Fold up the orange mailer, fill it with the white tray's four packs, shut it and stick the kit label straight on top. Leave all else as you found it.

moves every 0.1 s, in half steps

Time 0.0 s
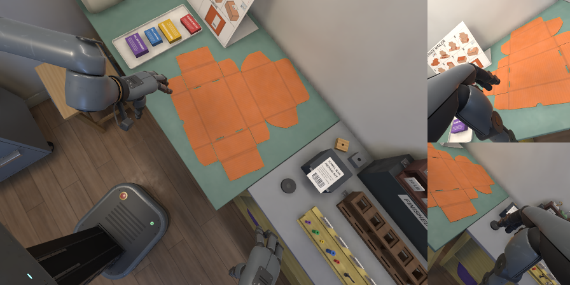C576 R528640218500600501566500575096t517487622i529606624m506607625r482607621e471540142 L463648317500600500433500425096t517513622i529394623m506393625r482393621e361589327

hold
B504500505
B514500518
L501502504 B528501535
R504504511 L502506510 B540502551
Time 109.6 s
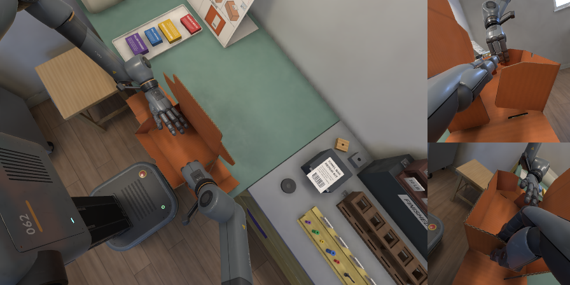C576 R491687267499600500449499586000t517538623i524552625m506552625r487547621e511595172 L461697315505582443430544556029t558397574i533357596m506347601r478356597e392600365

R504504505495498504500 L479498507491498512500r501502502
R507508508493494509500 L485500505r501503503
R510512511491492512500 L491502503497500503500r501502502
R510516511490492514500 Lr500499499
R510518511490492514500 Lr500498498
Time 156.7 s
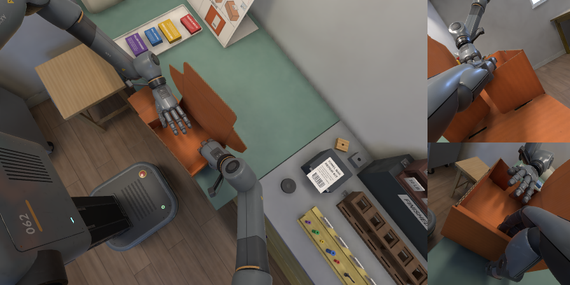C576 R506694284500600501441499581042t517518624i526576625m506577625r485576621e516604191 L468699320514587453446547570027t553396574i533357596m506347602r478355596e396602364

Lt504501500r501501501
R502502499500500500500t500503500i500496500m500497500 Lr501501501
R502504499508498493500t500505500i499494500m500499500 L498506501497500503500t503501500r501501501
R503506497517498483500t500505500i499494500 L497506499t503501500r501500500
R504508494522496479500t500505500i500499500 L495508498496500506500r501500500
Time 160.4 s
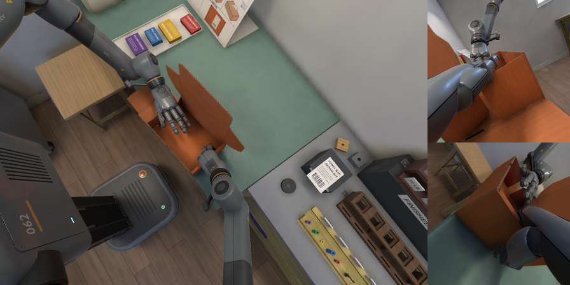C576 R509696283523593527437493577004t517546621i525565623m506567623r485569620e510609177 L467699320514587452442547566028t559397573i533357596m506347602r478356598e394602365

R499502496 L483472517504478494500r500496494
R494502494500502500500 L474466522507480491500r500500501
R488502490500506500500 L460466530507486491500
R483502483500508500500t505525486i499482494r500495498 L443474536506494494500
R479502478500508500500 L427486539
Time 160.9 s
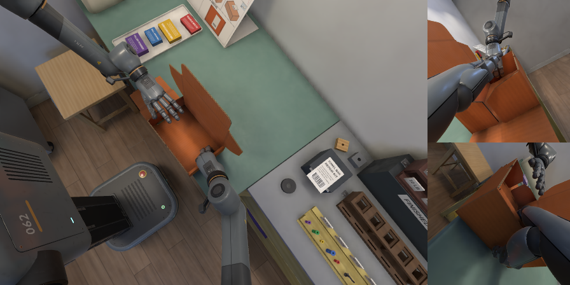C576 R507696281524593527439493579004t517546621i525566623m506567623r486568620e510607175 L459691327527588460435547560029t558397574i533357596m506347602r478355596e375594366

R479500478500508500500 L416498539
R481500482500508500500 L416502537
R487500488500506500500 L419504536e463478492
R493502492 L432506531e472482493
L452504521500500500500e481490494
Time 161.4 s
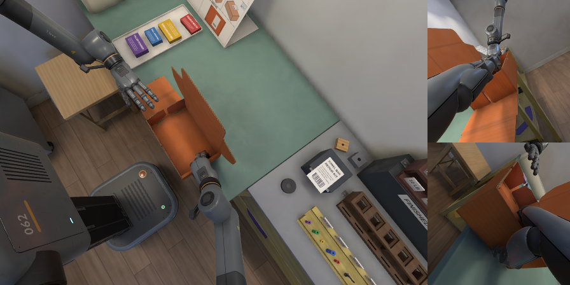C576 R502696276525593525444493583003t517546621i525566624m506567623r486567620e510604173 L437691338527588460435547560029t559397574i533357596m506347602r478355597e363588364

L474502511e490494497
L491500503
hold
hold
hold
R500500500500498500500
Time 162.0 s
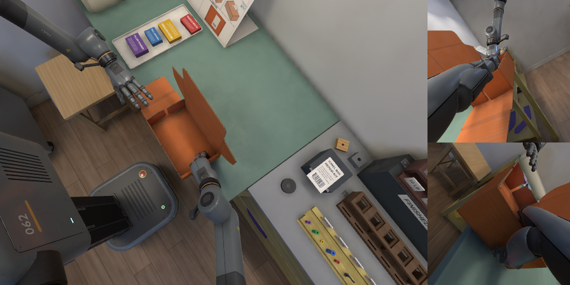C576 R502696276525593525444493583003t517547621i525566624m506567623r486567620e510604173 L433691339527588460435547560029t559397574i533357596m506347602r478355597e362587363

R501500502500494500500t504524487i499481493m500492497r500495498
R501502502500492500500
R503502501499492498500
R503500501499494498500
R503500501500494500500
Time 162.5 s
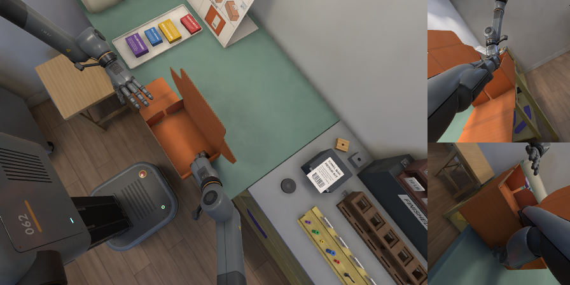C576 R503696277524593526439493579003t517546621i525566624m506566623r486566619e509605172 L433691339527588460435547560029t559397574i533357596m506347602r478355597e362587363

hold
R500502500 L500500500
hold
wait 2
R502502499500500500500t503518491i499485495m500494498r500497499
Rt501506498i500495499m500498500r500499500
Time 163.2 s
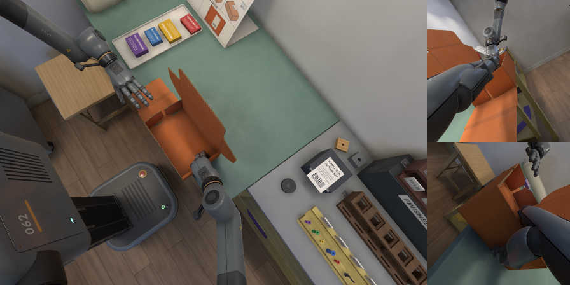C576 R503696277523594527438493578003t517546621i525566624m506566623r486567619e509606172 L433691339527588460435547560029t559397574i533357596m506347602r478355597e362587363

Rt500499500i500501500m500501500r500501500
Rt500499500i500501500m500501500r500501500
Rt500498500i500502500m500502500r500502500
Rt500498500i500502500m500502500r500502500
Rt500491501i501506500m500506500r499506500
R500500500t499482502i501509501m500508501r499507501
Rt500482502i501507501m500506501r500505501
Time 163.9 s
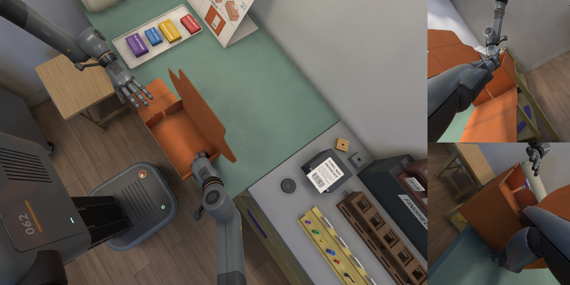C576 R503696277523594527438493578021t517536622i526574624m506574624r485573620e509606172 L433691339527588460435547560029t559397574i533357596m506347602r478355597e362587363

Rt500487501i500502500m500502500r500501501
Ri500497500m500498500r500498501
Rt500497500i500496500m500496500r500497500
R500496500i500496500m500496500r500497500
R497484499501502502500i500497500
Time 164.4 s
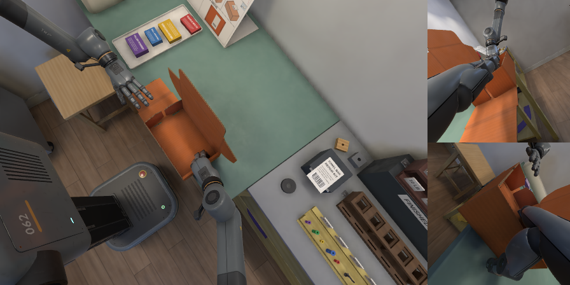C576 R503696277523594527438493578033t517523623i526573625m506573624r485573621e509606172 L434691339527588460435547560029t559397574i533357596m506347602r478355597e362587363

R494468496501504502500
R491442493503506503500
R487420492506508504500
R484414497505510507500t500499500
R482422504503510509500t500501500i500497500m500498500r500498500
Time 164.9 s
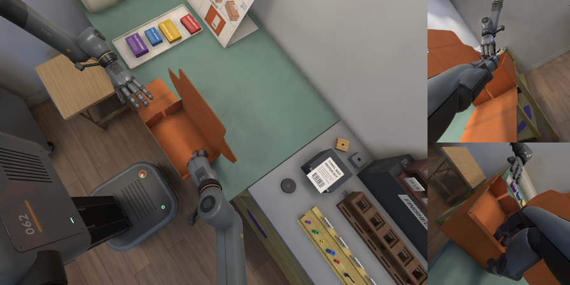C576 R500679275521594528444488582032t517523623i526572625m506572624r485572621e508594167 L433691339527588460435547560029t559397574i533357596m506347602r478355597e362587363

R485448523499512515500t500507500i499491500m500492500r501492500
R485474542496514523500t500510500i499488500m500489500r501488500
R486494556494516525500t500510500i499494500m500489500r501490500
R486504562494518525500t500505500i499494499m500495500
R486512560494518525500i500497500m500497500
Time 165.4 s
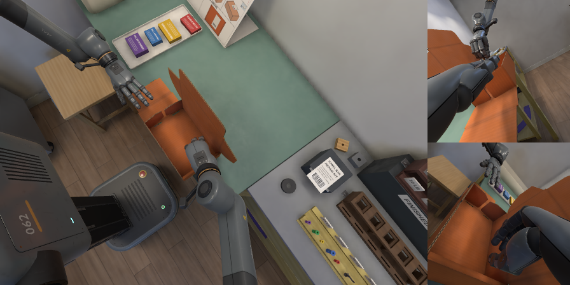C576 R495672287506597523459481589011t517533623i525561625m506560624r486560621e513591177 L434691339527588460435547560029t559397574i533357596m506347602r478355597e362587363

R484520557494516524500t500502500r500499500
R485540546495512517500t501507498i500496499m500497499
R485562535498506511500t500501500i500499500m500499500
R485576524t500504499i500497499m500499500
R488580515t501512496i499493497m500497499
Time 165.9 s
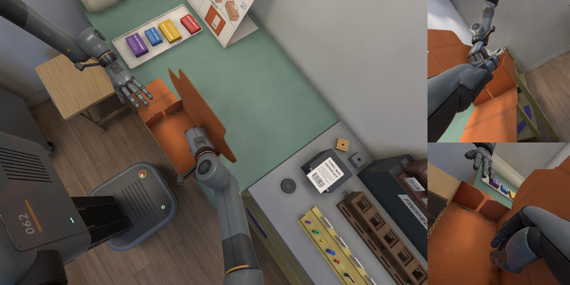C576 R491685298493598519470480593004t517537623i524557624m506558624r486559621e516602191 L433691339527588460435547560029t559397574i533357596m506347602r478355597e362587363

R492566507t500499500i500500499m500499500
R495546504t499496502i500504502m500501501
R499530503i500504502
R500522500
R499518498t500497501m500501500
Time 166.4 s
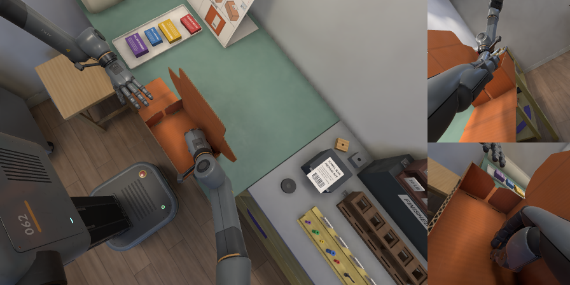C576 R490696300493598520470479593002t517539623i524558625m506558625r486559621e513612193 L433691339527588460435547560029t559397574i533357596m506347602r478355597e362587363

R499522498
Rt500494502
Rt499491503
Rt499490503
Rt499488503
Rt499487503
R497524499t499486504
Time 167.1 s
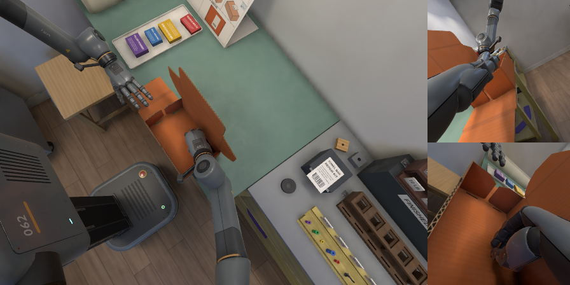C576 R490697300493598520470479593001t517541622i524558625m506558625r486559621e513613193 L433691339527588460435547560029t559397574i533357596m506347602r478355597e362587363

R499528496t499485504
R499530496t499485504
Rt498484504
Rt498482504
hold
Rt498481503
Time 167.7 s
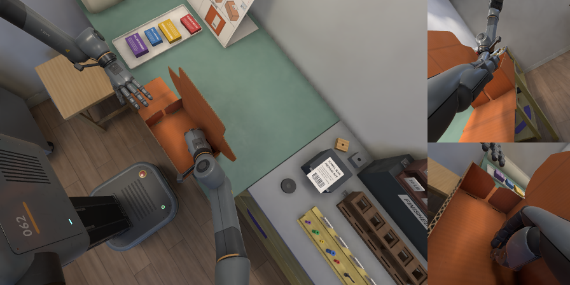C576 R489696300493598520470479593002t517540623i524558625m506558625r486559621e513613193 L433691339528588461435547560029t559397574i533357596m506347602r478355597e362587363

Rt498480503 Lt505505504i499505505m500502502
Rt498479503 Lt522530519i498515515m500510510r501506506
Rt498479504 Lt516560537i497523520m500522517r502515513
Rt498478504 Lt485585545i497530521m500536519r503526519
Lt446586532m500531513r503530517
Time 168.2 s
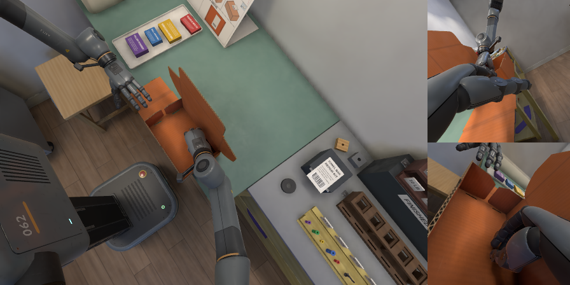C576 R489696301493598520470479593003t517538622i524558625m506558625r486559621e513613193 L433691339528588460435547560069t567466617i530385619m506377622r480376613e362587363

Rt498477504 Lt448558514i499514507m500519506
Lm500510501r501512505
Rt498477504 Lt488514496
Rt498476503 Lt491500499i500503501m500506500r500505501
L499502498499496496500t493492500i499508501m500509500r501509500
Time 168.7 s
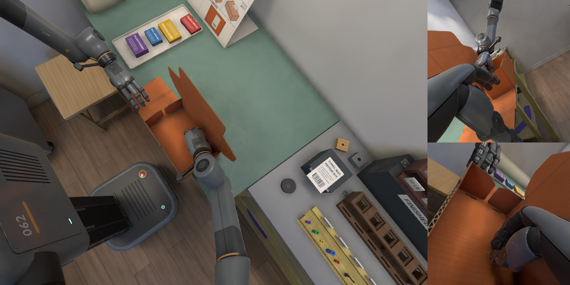C576 R489696301493598520470479593004t517538623i524558625m506558625r486559621e513613194 L433691339528587461435548560096t520508623i529395624m506394624r482395621e362587363

Rt498475503 L494504494497494491500t495485501i499511501m500513500r501512500
L482504485495490485500t499486500i499513500m500512500r501511500
L475506479493486479500t500488500i499512500m500512500r501512500
Rt497475503 L472508476490484474500t500488500i499512500m500512500r501512500
L471508474490482472500t500493500i499513500m500512500r501512500
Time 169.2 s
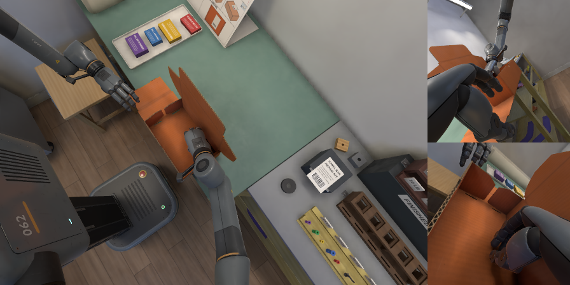C576 R489696301493598520470479593005t517537623i524558625m506558625r486559621e513613194 L427692333549577460440564548057t517488624i527415625m506414624r484414621e357590362

L471508472492482473500t500494500i499506500m500511500r501511500
L473512473492482473500t500498500i500504500m500505500r500505500
Rt498475504 L476526475491484476500t500497500i500502500m500499500
L479544476493488481500t500488498i499508499m500501499
L487570477493494488500t500499500i500502500m500501500
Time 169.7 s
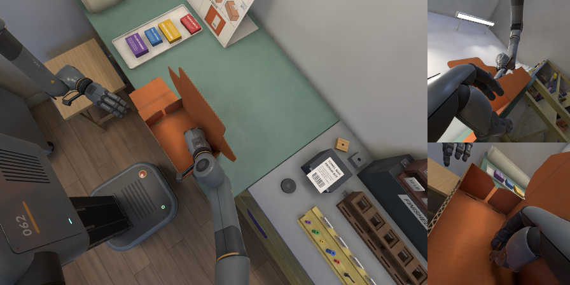C576 R489696301493598520470479593005t517537624i524558625m506558625r486559621e513613194 L420699326570561463450579535040t517479623i526425624m506421624r485421621e355602360

L497590480495498493500t500503500i500498500e536596489
L510596481497504497500e543598482
Rt498475502 L525590487497508499500e544592475
L538572495498512501500e549572478
L551550505499516504500t500501500
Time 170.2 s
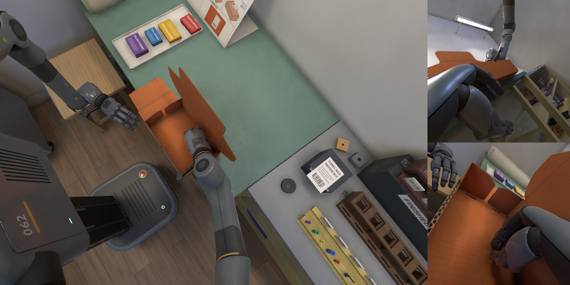C576 R489696301493598520470479593005t517537623i524558625m506558625r486559621e514613194 L425721322570557456455582535047t517484623i526422624m506422624r485421621e367627355

L556526514499516504500
L552508520501514504500
L538502518501512504500
L526502512501508504500
L513502506
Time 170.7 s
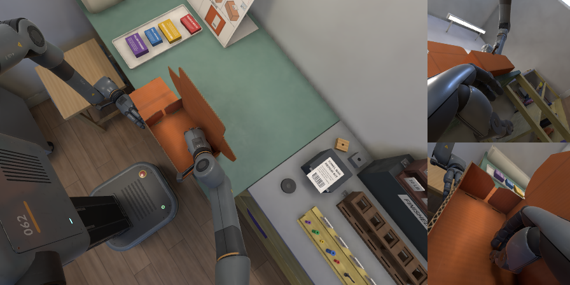C576 R489696301493598520470479593005t517537622i524558625m506558625r486559621e514613194 L435723325563559449457581541047t517485623i526421624m506422624r485421621e376631354

hold
L503500501
L503500501
hold
L503496501
L503490501
L501484504501502502500
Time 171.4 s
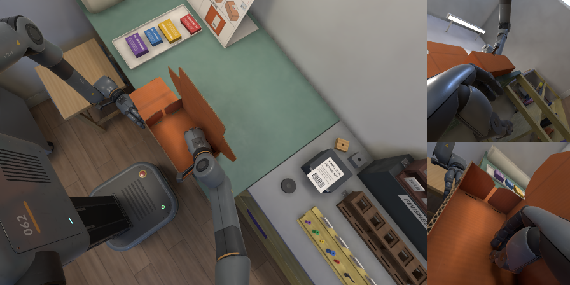C576 R489696301493598520470479593005t517537622i524558625m506558625r486559621e514613194 L435722325563559450457581541047t517485623i526421624m506422624r485421621e376629355

L501478504501502504500
L501472504504502505500
L501470504504504505500
L501470502504506505500
L504468501505506507500e496456518
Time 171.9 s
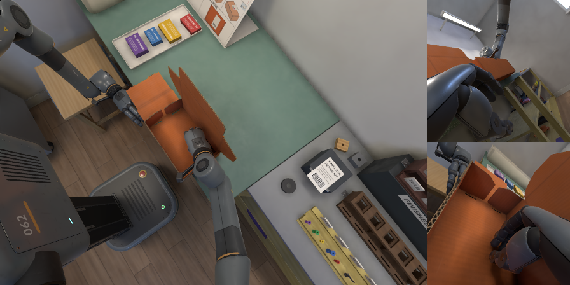C576 R489696301493598520470479593005t517537623i524558625m506558625r486559621e514613194 L434715326559563450455577545046t517485623i526421624m506423624r485421621e373620359

L504470501506504506500m500498500e495456517
L505472502504504505500m500497500
L505478502501504504500
L505486502501502502500m500496500
Rt497476504 L505494502501500502500
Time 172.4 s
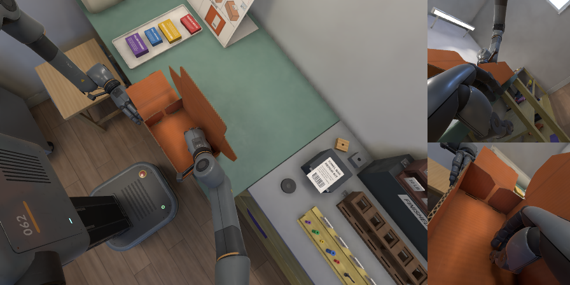C576 R489696301493598520470479593005t517537623i524558625m506558625r486559621e514613194 L434708326555568451454573550047t517485623i526421624m506423624r485421621e371611362

hold
hold
hold
L508496504500500500500t500501500m500497500
L511490507502500499500t500502500i500498500m500495500r500498500
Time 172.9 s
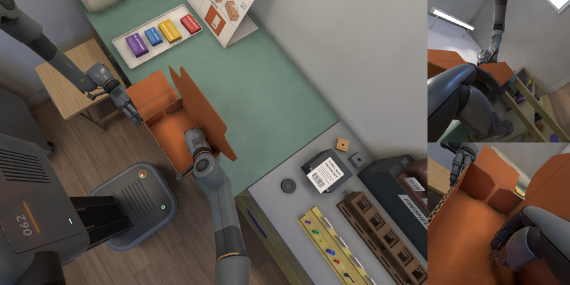C576 R489696301493598520470479593005t517537624i524558625m506558625r486559621e514613194 L435707326555568451454573550047t517485623i526421624m506421624r485421621e371611362

Rt498475503 L517484511503500497500
L519476512505502496500
Rt498475502 L518470515506502498500
L516466515504504499500t500503500i500497500m500495500r500497500
L518460515500506500500t500505500i500495500m500493500r500495500
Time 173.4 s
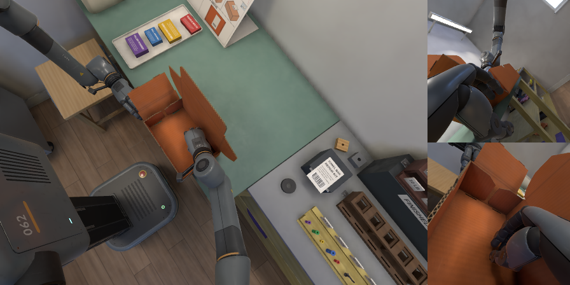C576 R489696301493598520470479593005t517537623i524558625m506558625r486559621e514613194 L438700329556568453457573554053t517487623i527419624m506417624r484419621e370605364

L520456514496508501500m500493500
Rt498476503 L526454512494508502500i500498500r500498500
L529456511491508503500t500502500i500499500m500495500r500499500e517476507
L535458509489508504500
L541460508489508504500i500499500r500499500
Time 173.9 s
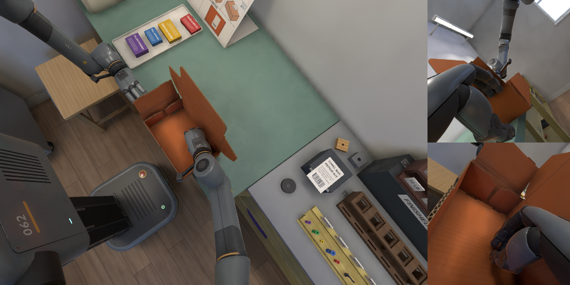C576 R489696301493598520470479593005t517537622i524558625m506558625r486559621e514613194 L444687332551566445460575553062t517492623i527415624m506411624r484415621e372598365

L543464506488508502500t500501500r500499500
R501532491 L544466505489506500500t500501500i500499500r500499500
L547470502491504499500m500500501r500499500
L550476497493502498500t500499500i500501500m500502500r500501500
Rt498476504 L549486489t500499500i500501500m500503500r500501500
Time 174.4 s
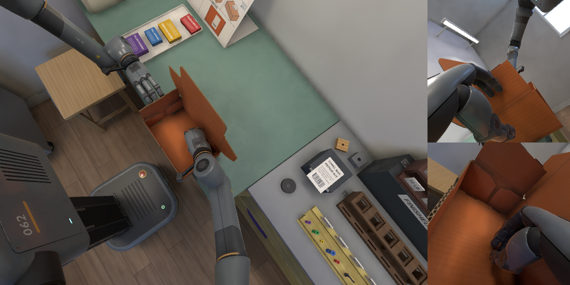C576 R489696301493598520470479593005t517537622i524558625m506558625r486559621e513613194 L456678332548560436463580548063t517492623i527414624m506412625r484414621e378597366

L546498481m500503500
L543506478
L539510479503500501500i500498500
L530512483505500502500
L521510488
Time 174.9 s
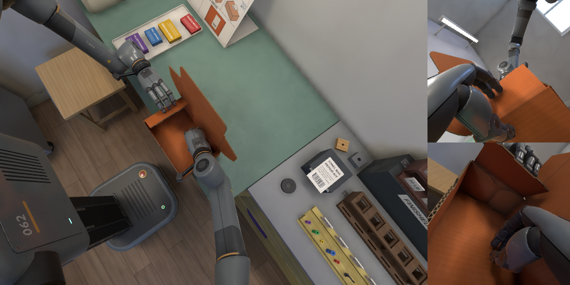C576 R489696301493598520470479593005t517537623i524558625m506558625r486559621e514613194 L465678326548561437463579549060t517492623i527415624m506416624r484415621e383600366

L513506495501498504500
hold
L505504502
L505504502500500500500m500499500
Lm500499500
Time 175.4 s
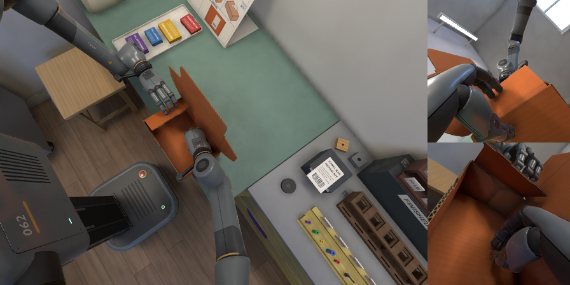C576 R489696301493598520470479593005t517537623i524558625m506558625r486559621e514613194 L466679325547562437462578549061t517492623i527414624m506415624r484415621e384600366

hold
L504504501501500502500i500501500
L506504500504500505500
L508506499509500507500m500500501
L509506497517500513500e501474504
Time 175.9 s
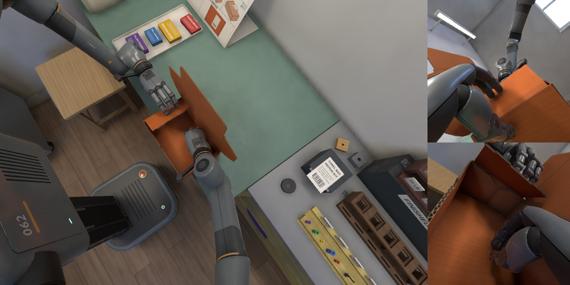C576 R489696301493598520470479593005t517537623i524558625m506558625r486559621e514613194 L467679325546565440460576552061t517492623i527415624m506414624r484415621e384599366

L511506496521500518500e501462504
L511508496525500521500m500501500
L513508495527500522500
L513508495527500522500
L513512495527498522500t500499500i500501500r500502500
